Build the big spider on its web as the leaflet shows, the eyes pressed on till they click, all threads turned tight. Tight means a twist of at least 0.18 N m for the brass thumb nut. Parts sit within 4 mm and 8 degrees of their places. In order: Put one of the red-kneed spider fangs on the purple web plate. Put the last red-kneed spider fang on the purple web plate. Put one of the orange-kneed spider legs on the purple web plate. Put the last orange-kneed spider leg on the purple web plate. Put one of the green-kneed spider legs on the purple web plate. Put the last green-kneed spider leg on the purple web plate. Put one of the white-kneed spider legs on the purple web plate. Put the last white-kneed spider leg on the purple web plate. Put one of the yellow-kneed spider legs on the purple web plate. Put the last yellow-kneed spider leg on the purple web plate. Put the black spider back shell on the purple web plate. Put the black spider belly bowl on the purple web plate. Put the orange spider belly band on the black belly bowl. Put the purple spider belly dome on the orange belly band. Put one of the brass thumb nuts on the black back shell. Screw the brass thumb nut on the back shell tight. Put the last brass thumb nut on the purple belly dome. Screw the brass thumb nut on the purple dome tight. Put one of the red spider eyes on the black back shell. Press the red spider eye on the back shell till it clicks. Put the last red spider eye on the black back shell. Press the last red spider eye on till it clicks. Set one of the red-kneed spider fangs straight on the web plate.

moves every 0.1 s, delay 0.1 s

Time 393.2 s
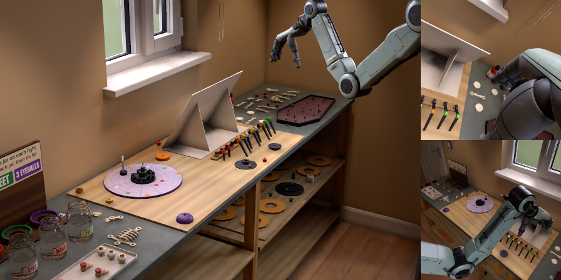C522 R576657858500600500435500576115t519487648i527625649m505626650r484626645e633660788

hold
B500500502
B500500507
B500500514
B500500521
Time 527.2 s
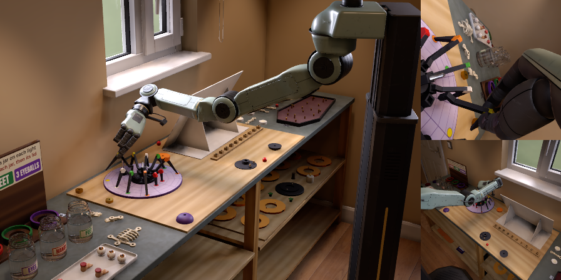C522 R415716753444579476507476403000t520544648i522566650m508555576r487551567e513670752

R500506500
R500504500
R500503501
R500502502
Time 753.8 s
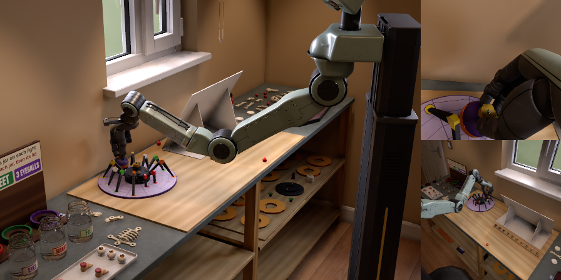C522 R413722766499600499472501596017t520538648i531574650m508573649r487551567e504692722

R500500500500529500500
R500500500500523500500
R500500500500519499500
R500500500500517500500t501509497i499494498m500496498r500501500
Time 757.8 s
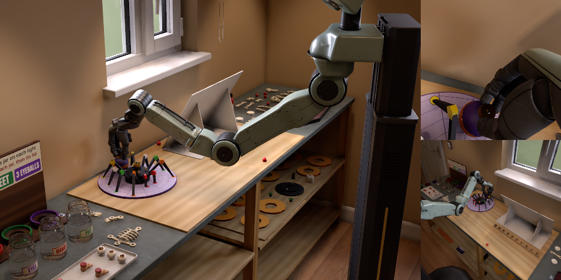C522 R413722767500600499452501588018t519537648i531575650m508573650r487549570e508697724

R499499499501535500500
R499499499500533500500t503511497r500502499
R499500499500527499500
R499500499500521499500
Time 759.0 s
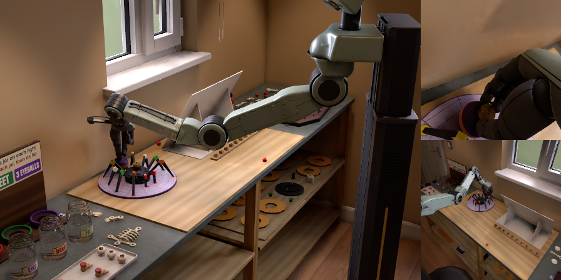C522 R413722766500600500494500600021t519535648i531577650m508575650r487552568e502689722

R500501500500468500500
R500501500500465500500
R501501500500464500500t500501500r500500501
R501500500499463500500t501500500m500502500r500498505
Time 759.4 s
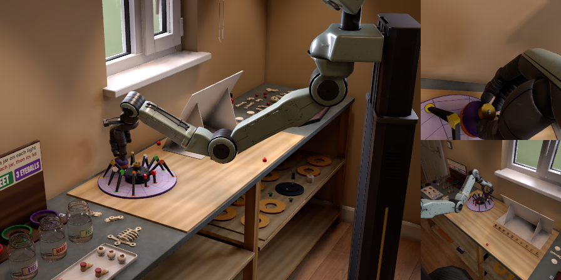C522 R413722766500600500446500584025t519534648i531578650m508577650r487552568e511700726

R500500501499464500500i500501500r500499506
R500500502499464500500t500499500r500499506
R500501501499464500500r500499506
R500501501499463500500r500498505
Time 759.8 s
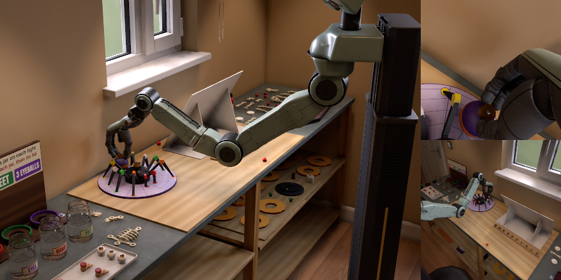C522 R413722767501600501410500543027t520534648i531579650m508579650r487550575e515702733

R500500501499463500500r500499504
R501500501498464500500
R500500500498464500500
R500500500499464500500i500499500m500498500
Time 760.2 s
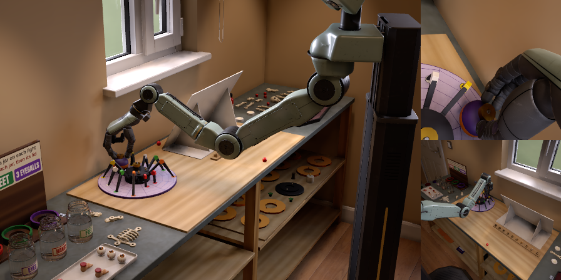C522 R414722767500600501401501488027t519533648i531579650m508579650r487549579e514696742

R500500501499467500500t500504500i500495500m500495500
R500500501499470499500m500495500
R501499500499476499500i500495500m500494500
R501499499499487500500t500498501i499500500m500494500
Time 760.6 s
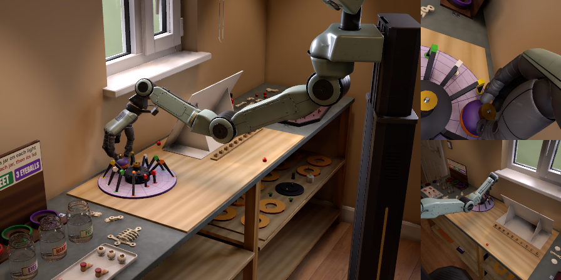C522 R413722767500600500420501440020t520536648i531576650m508574650r487549579e508682749

Rt500502499i499497499m500498499
R501500500t501508498i499495499m500498498r500500497
Rt501513497i499493498m500495497r500500496
Rt501511497
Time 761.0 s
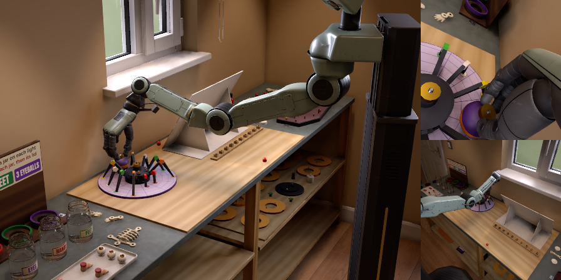C522 R413722767500600500422500437019t520537648i531575650m508574650r487549578e508681750

R501500500500505500500t500506498i499495498m500496498r500500497
R501500500500516500500r500500497
R501500500500525500500t501507498r500500497
R501500500500530500500t502509498i499494499m499495498r500500497
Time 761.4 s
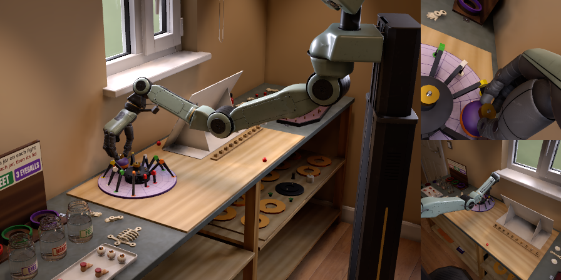C522 R413722767500600500413500451018t519537648i531575650m508574650r487549574e511689747

R501500500501534500500t502510498m499494498r500501497
R500500500501536500500i499493498r500501497
R500500499500537500500r500501497
R500500499500537500500
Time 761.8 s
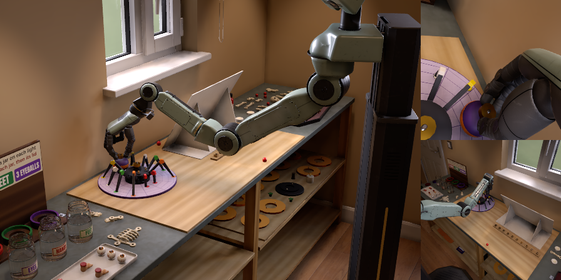C522 R413722767500600499400500501018t519537648i531575650m508573650r487550570e516700738

R501500499501536499500r499501498
R500500499501536499500
R500500499501537500500
R500500499501537500500
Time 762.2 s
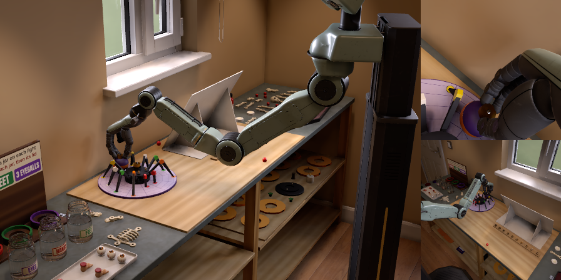C522 R413722767499600499420500560018t519537648i531575650m507573650r486551568e514703730

R500500499500536499500
R500500499500536499500
R500500499501536499500
R500500499501535499500
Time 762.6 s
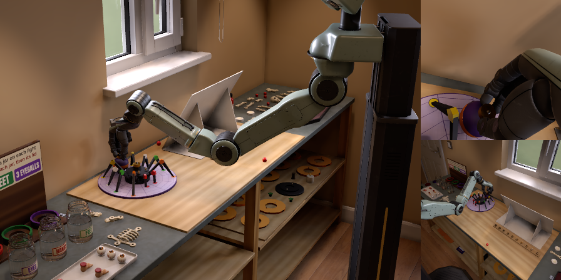C522 R413722766499600499457500590018t519537648i531575650m507573650r486551567e507696723

R500500499500534499500
R500500500500530499500
R500500500500524499500
R500500499500520500500
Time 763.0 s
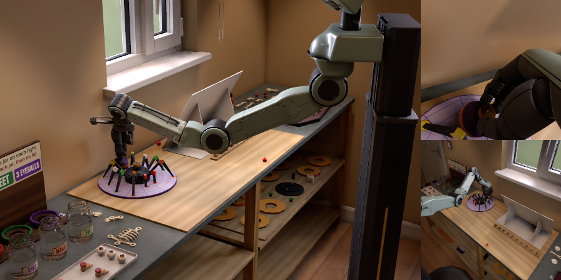C522 R413722766500600500504500600018t519537648i531575650m507573650r486551567e498682722

R500499499500518500500m500496498r500501500
R500499500500508500500t501505499i499497499m500498499
R500500500500494500500t500499500i500499500m500499500r500499500
R500499500500484500500i500501500m500501500r500499500
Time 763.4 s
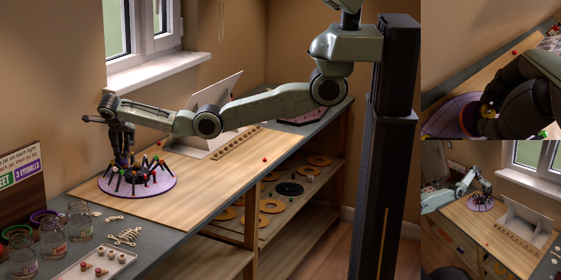C522 R413722766500600500521500598018t519537648i531575650m508573650r486552567e496676721

R500500500500481500500t500499500
R500500500500477500500t500499500i500501500m500501500
R500500500500473500500t500498500i500501500m500502500
R501500500500470500500t500497500i500503500m500504500
